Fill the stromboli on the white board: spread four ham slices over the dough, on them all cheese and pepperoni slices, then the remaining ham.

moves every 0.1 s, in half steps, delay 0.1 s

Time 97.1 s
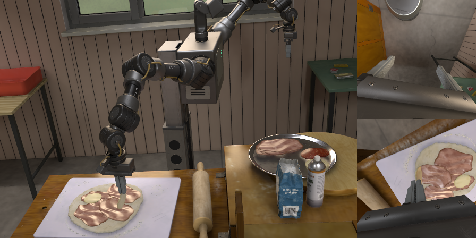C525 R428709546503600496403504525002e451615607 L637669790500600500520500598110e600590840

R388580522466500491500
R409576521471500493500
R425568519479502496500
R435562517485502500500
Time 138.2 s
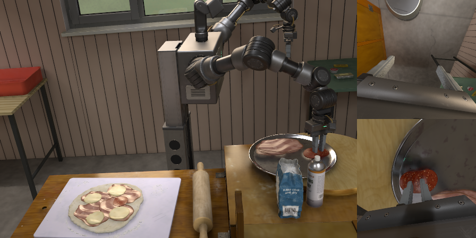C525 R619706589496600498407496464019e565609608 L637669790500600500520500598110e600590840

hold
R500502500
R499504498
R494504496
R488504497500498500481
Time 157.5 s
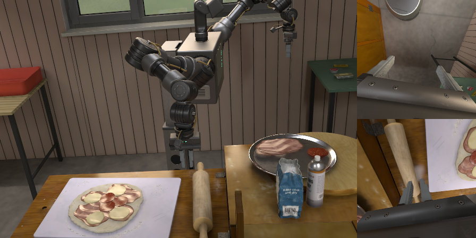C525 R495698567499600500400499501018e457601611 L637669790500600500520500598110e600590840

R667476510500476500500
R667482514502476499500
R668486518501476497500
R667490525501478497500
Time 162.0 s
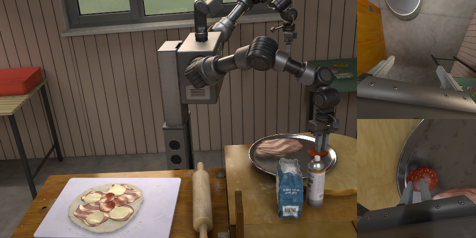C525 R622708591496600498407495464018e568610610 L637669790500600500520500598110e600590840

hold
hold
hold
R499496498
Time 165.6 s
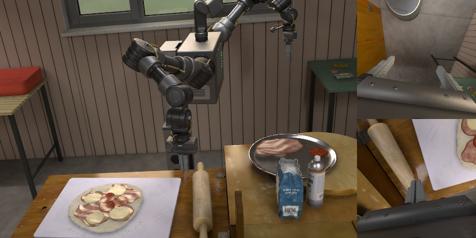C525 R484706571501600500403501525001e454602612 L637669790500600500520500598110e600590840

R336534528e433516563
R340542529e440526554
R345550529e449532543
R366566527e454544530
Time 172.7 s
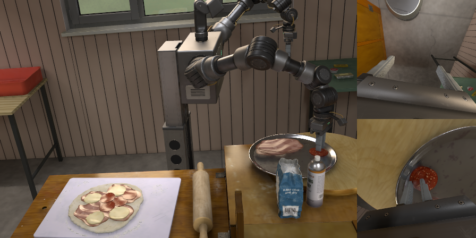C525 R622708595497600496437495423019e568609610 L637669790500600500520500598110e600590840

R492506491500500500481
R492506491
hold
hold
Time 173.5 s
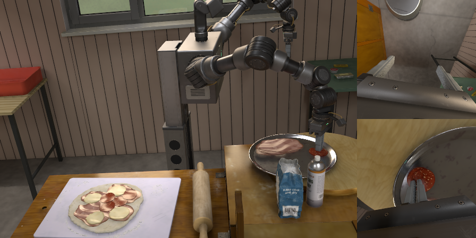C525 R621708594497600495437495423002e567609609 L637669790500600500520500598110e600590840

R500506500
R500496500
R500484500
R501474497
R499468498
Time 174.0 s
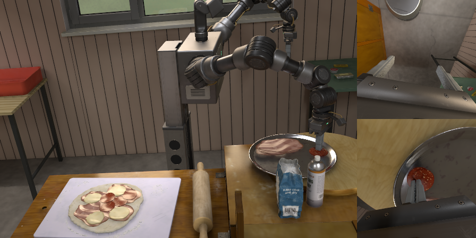C525 R621707594497600496437495423002e566609609 L637669790500600500520500598110e600590840

R500474500
hold
R500498500
hold
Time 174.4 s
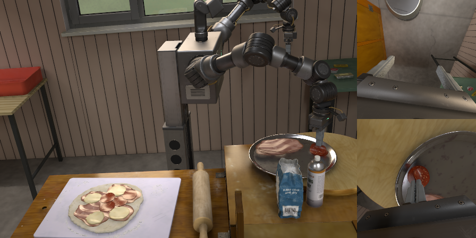C525 R621702594497600496437495423002e566606610 L637669790500600500520500598110e600590840

hold
hold
R493482499
R486460497502500499500
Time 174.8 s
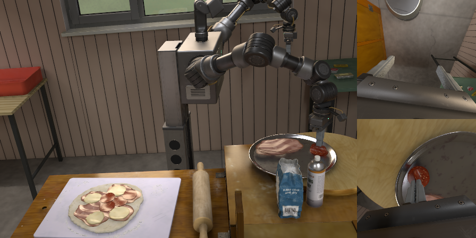C525 R621703593497600496437495423002e566606610 L637669790500600500520500598110e600590840

R467426490505500496500
R443408483507500495500e420456471
R402426470506502498500e389468449
R368466460504506498500
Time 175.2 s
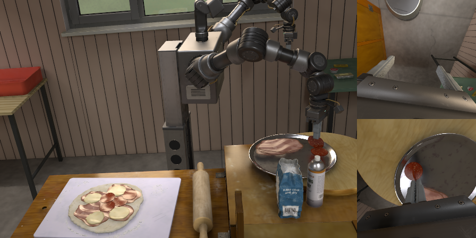C525 R616691592499600498437498422002e557599607 L637669790500600500520500598110e600590840

R345500453503514501500
R341514452503520501500e349512442
R341516452501530502500e352524452
R342514454501536502500e353524467
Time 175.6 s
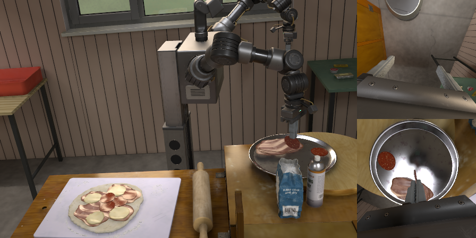C525 R589687583501600500431500427002e530599595 L637669790500600500520500598110e600590840

R342514456499542503500e359516484
R342516456499546503500e361514496
R343518458499550503500e373502513
R344518460501552502500e378498524
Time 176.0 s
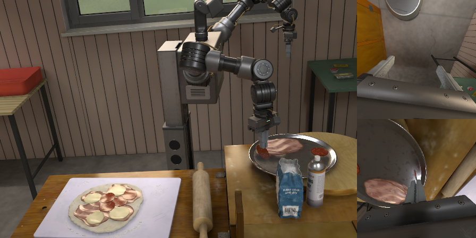C525 R559690574501600500415500447002e502603591 L637669790500600500520500598110e600590840

R343518462501552502500
R338518467499554503500
R336520467499552503500
R333520469499552503500
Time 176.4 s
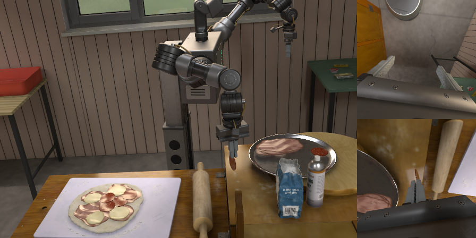C525 R530693567501600500402501478002e479603596 L637669790500600500520500598110e600590840

R334520473500546500500
R336522476498542501500
R337522480498536501500
R338524482499530503500
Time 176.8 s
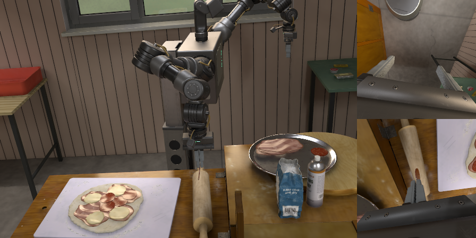C525 R499698562501600500400501510002e462603605 L637669790500600500520500598110e600590840

R337524484501520502500
R340526487501512502500
R339526490
R337528491
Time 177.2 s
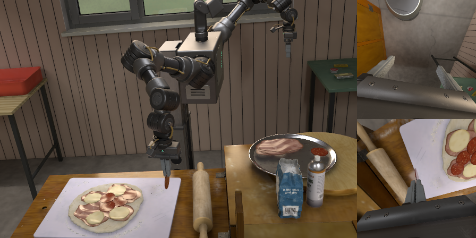C525 R468703559500600501403500525002e451604612 L637669790500600500520500598110e600590840

R336526493
R339528494496500502500
R339528494491500504500
R342530496484500504500
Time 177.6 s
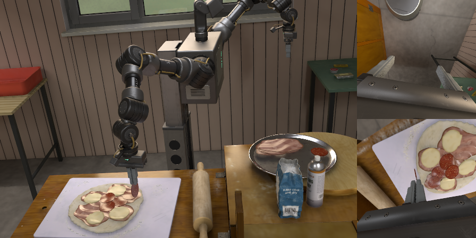C525 R437708558501600500403501525002e446610615 L637669790500600500520500598110e600590840

R341536498475500508500e443560535
R345548503467500510500
R365564510466500512500
R390574516468500511500
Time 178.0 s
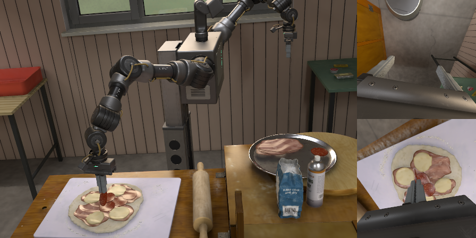C525 R407715557497599486403500525002e436621620 L637669790500600500520500598110e600590840

R416574516474500511500
R426568516482502508500e464574539
R442554512490502507500e480564519
R456540510495500504517
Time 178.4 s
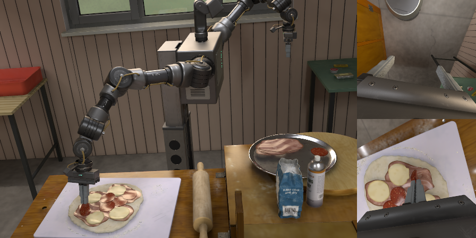C525 R388729561491595470403499525002e426634630 L637669790500600500520500598110e600590840

R475522506
R490508502
hold
hold
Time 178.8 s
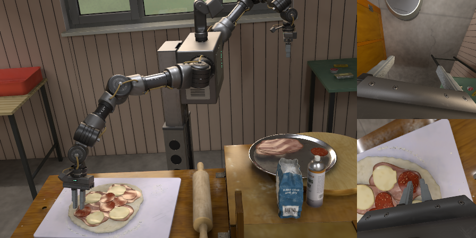C525 R382735562489594468403498525019e425641631 L637669790500600500520500598110e600590840

hold
hold
R506482499506502499500
R520462500514502498500
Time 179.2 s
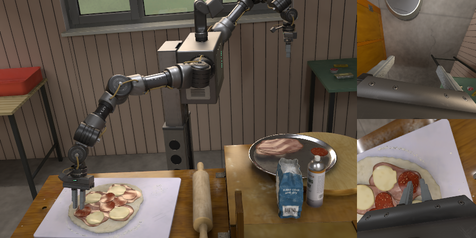C525 R382735562489594468403497525019e425641630 L637669790500600500520500598110e600590840

R549432499526500495500
R584416497536500493500
R622420496538500488500
R652436494535498485500
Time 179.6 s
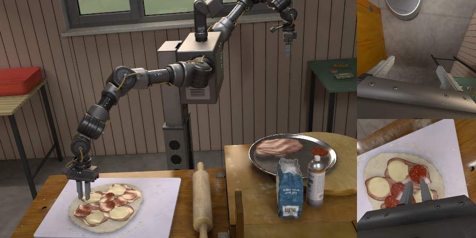C525 R392722562492599485403496525019e431630623 L637669790500600500520500598110e600590840

R667450494522494486500
R670452497514488492500
R671452499507484495500
R673450498503478497500e529442501
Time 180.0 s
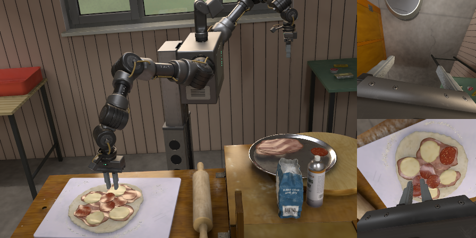C525 R423712561498600499402499520019e440615617 L637669790500600500520500598110e600590840

R673452498501474497500
R673456498501470497500
R674460500501466497500
R675462502499464498500
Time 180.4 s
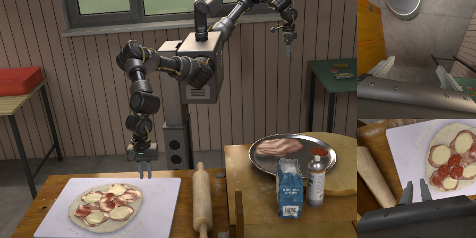C525 R456703561499600500400499503019e447605617 L637669790500600500520500598110e600590840

R677466507499462498500
R677470512499462498500e560484462
R678474516501460497500e566492455
R677478518501460497500
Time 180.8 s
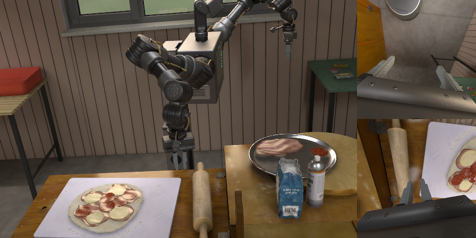C525 R489696562499600499402499479019e458599611 L637669790500600500520500598110e600590840

R676482521502460499500
R676486525500460500500
R677490527499462498500
R674494531501466497500
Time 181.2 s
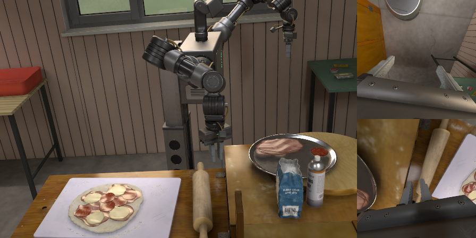C525 R522693566499600499411499454019e474598601 L637669790500600500520500598110e600590840

R673496535501468497500
R672500538501470497500
R671504538499474498500e646494486
R673504539499480498500
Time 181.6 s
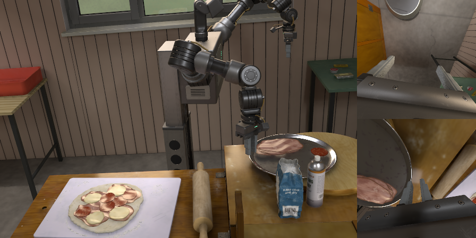C525 R555693573500600500423499436019e497601592 L637669790500600500520500598110e600590840

R674504541499484498500
R672506542501488497500
R660512539502492495500
R643518535504496494500
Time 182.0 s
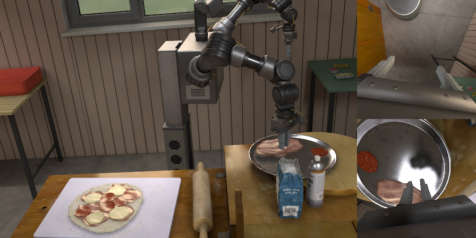C525 R587694581499600500430499429019e528598595 L637669790500600500520500598110e600590840

R620530527506500493500
R603542523505500491500
R577544517503500492500
R555536511503500492500
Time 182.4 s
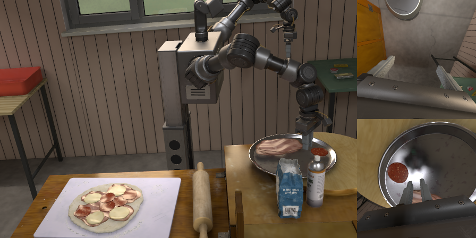C525 R609701587503600504431504428019e549603600 L637669790500600500520500598110e600590840

R528518504
hold
hold
R500498500
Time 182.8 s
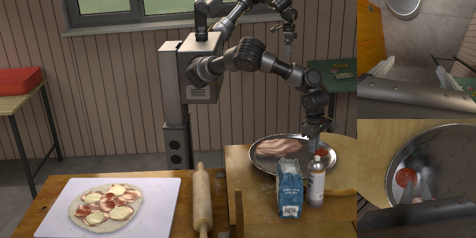C525 R614705588505600505431507428019e554607601 L637669790500600500520500598110e600590840

hold
R504502498
R505502496
R504504494
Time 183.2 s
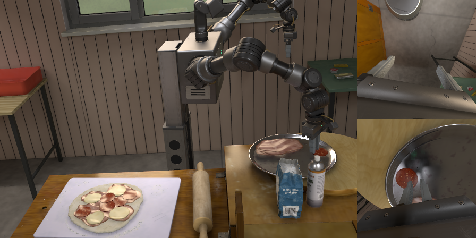C525 R615705588505600505431507428019e554607601 L637669790500600500520500598110e600590840

R504506494
R506508493
R507506495
R507506495
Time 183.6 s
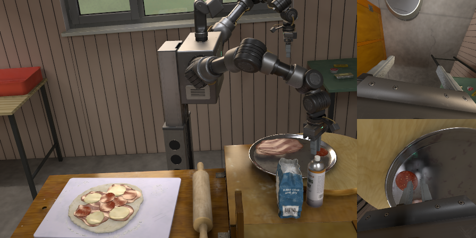C525 R616706586505600505430507428019e556608601 L637669790500600500520500598110e600590840

R503508497
R501512497
R500512500
R500512500
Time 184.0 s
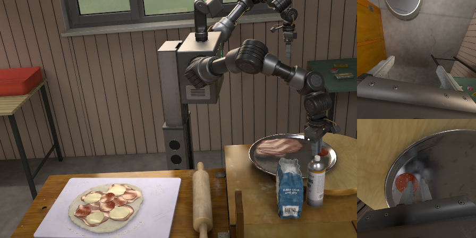C525 R616708586505600505431507428019e557609601 L637669790500600500520500598110e600590840

R500510500
R500500500
hold
hold
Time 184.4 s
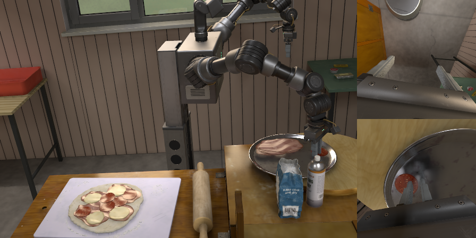C525 R616708586505600505431507428019e557610601 L637669790500600500520500598110e600590840

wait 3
R500504500
R500508500501500502481
hold
hold
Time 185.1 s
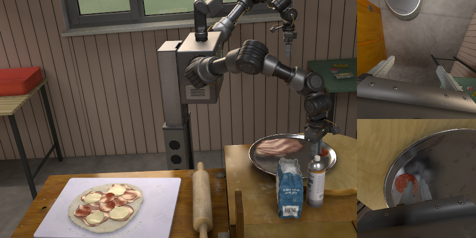C525 R616709586505600505430507428012e557610601 L637669790500600500520500598110e600590840

hold
R499506498
R499498498
R499486498
R500472500
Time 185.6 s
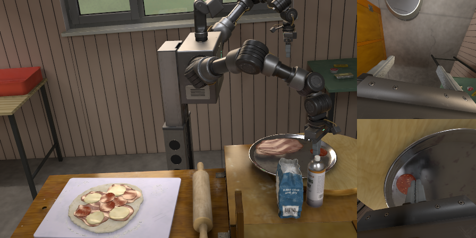C525 R616708586505600505430507428001e558610602 L637669790500600500520500598110e600590840

R501466502
R500474504
R501488502
hold
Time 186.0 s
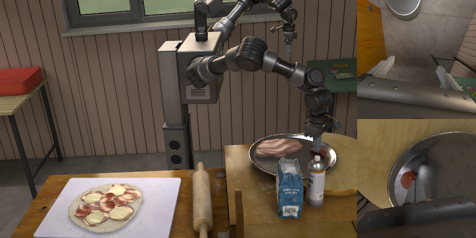C525 R617703586505600505431507428001e557607603 L637669790500600500520500598110e600590840

hold
hold
hold
R494480501498500501500
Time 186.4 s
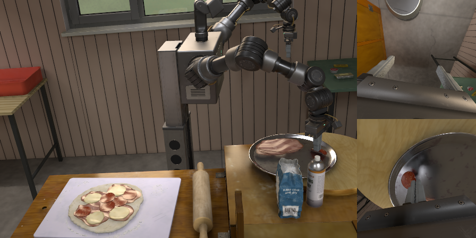C525 R617703586504600505430507428001e557607603 L637669790500600500520500598110e600590840

R486458497496500502500
R471424493495500504500
R446408486494500507500
R406426477494502507500
